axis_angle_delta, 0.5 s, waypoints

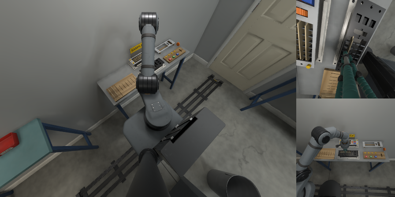R 525 -320 61, 0 4 -100, -49 -87 -4, 10. Base. Camera -14 130 799, 32 -27 -91, -64 -77 0

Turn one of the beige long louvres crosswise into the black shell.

position: 0.1 -0.2 0.2; rotation: 0.99 0.13 -0.02 0.2; gripper: 1.2
base: 0.0 0.0 0.0
